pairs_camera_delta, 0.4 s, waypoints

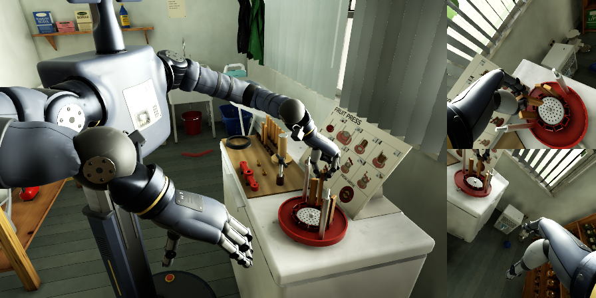R -29 165 425, 4 89 46, 99 -11 12, 96, tips 15 -12 123, 21 106 124, 4 106 125, -13 107 122, -28 104 102. L 303 78 826, 6 88 47, -97 -7 24, 5, tips 15 -36 125, 24 -56 125, 7 -55 126, -10 -43 56, -22 -42 51. Base. Camera 667, -5 -89 -46

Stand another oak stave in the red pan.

R: position x=+0 y=+0 z=+0 | L: position x=+41 y=+34 z=-2 rotation rx=-0.3 ry=+1.8 rz=+0.6 grip=-5 thumb thumb_x=+1 thumb_y=-16 thumb_z=-5 index index_x=-1 index_y=+7 index_z=-3 middle middle_x=-1 middle_y=+9 middle_z=-5 ring ring_x=+0 ring_y=+1 ring_z=+0 little little_x=+0 little_y=+0 little_z=+0 | base forward=+0 left=+0 turn_left=+0.0
